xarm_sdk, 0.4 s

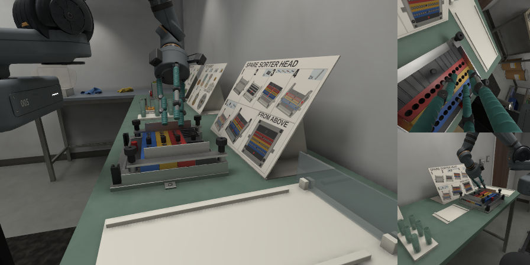R 430 77 122, -8 -63 -77, 19 -77 61, 34. Base. Camera 374 -453 248, 21 93 -30, 97 -23 -2
arm.set_servo_cartesian([429.9, 77.1, 122.3, 141.5, 10.7, 5.8])
arm.set_gripper_position(228)
base.move(0.0, 0.0, 0.0)

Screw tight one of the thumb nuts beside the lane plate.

arm.set_servo_cartesian([496.8, 11.1, 119.2, 169.1, 5.3, -12.9])
